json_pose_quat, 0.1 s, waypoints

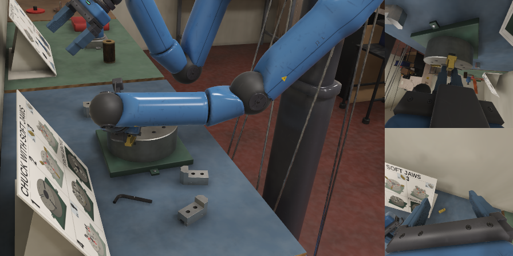R 528 -336 369, 74 -20 -64, 3 -95 32, 94. L 437 -170 148, -58 -50 -64, 65 -76 0, 14. Base. Camera 947 626 685, -59 -64 -49, -76 65 6
{"right": {"position": [0.528, -0.336, 0.369], "rotation": [0.144, 0.903, 0.078, 0.398], "gripper": 0.094}, "left": {"position": [0.437, -0.170, 0.148], "rotation": [0.148, 0.849, 0.316, -0.397], "gripper": 0.014}, "base": [0.000, 0.000, 0.000]}

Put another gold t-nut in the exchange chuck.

{"right": {"position": [0.527, -0.336, 0.368], "rotation": [0.142, 0.905, 0.079, 0.394]}, "left": {"position": [0.439, -0.174, 0.119], "rotation": [0.146, 0.853, 0.312, -0.392], "gripper": 0.000}, "base": [0.000, 0.000, 0.001]}
